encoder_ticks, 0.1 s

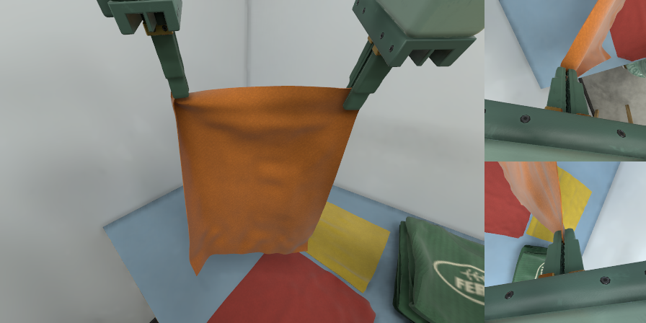R joints 156 32 -93 101 -108 120 -60, 443 -128 1279, 50 -1 -87, 87 -1 50, 2. L joints 153 25 -90 89 164 -129 -142, 444 102 1292, 37 1 -93, -90 -24 -36, 2. Torso joints 256. Base. Head 3 29. Camera 192 5 1318, 88 5 -48, 5 -100 0
3822,2415,995,3201,815,3409,1361,2,3787,2333,1028,3063,3910,577,428,2,256,0,0,2048,2081,2374

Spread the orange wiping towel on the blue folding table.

3822,2415,994,3201,815,3410,1360,0,3787,2332,1027,3063,3911,576,429,0,256,3,4,2054,2081,2375
